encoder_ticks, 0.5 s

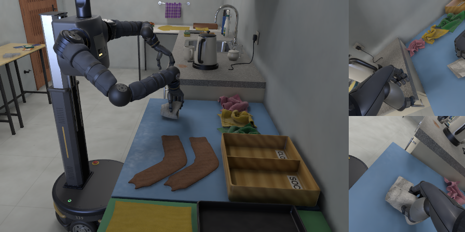R joints 56 25 -67 91 70 -76 -28, 497 -38 55, -2 -24 -97, 8 97 -24, 11, tips 16 37 123, 21 62 124, 4 64 124, -13 60 122, -28 61 109. L joints 79 65 -80 143 51 -92 86, 415 223 206, 0 1 -100, -98 -18 0, 40, tips 15 -19 125, 21 -74 125, 4 -74 126, -12 -75 122, -27 -77 109. Torso joints 687. Base. Camera 697 -1381 670, -12 89 -43, 99 15 2
2688,2335,1282,3087,2849,1186,1732,11,16,37,123,21,62,124,4,64,124,-13,60,122,-28,61,109,2945,2789,1142,3679,2623,999,3025,40,15,-19,125,21,-74,125,4,-74,126,-12,-75,122,-27,-77,109,687,0,0,2048

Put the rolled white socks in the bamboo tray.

2817,2232,1225,3024,2845,989,1831,0,17,47,119,21,54,122,4,59,123,-13,59,122,-28,61,109,2946,2789,1143,3680,2625,999,3024,40,15,-19,125,21,-75,125,4,-75,126,-13,-75,122,-27,-77,109,686,0,0,2048
